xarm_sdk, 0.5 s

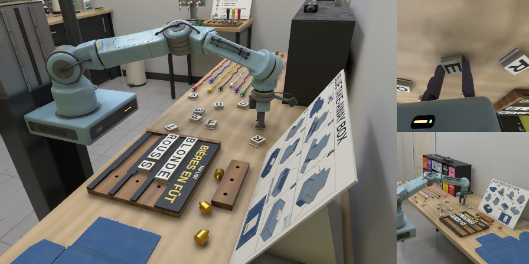R 729 117 22, 0 1 -100, 31 -95 -1, 35. Base. Camera 868 -736 473, -34 80 -49, 93 38 -4
arm.set_servo_cartesian([729.2, 116.6, 21.6, -179.6, 0.1, 18.2])
arm.set_gripper_position(408)
base.move(0.0, 0.0, 0.0)

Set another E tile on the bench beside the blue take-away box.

arm.set_servo_cartesian([717.7, 90.2, 60.4, -179.6, 0.1, 23.3])
arm.set_gripper_position(0)
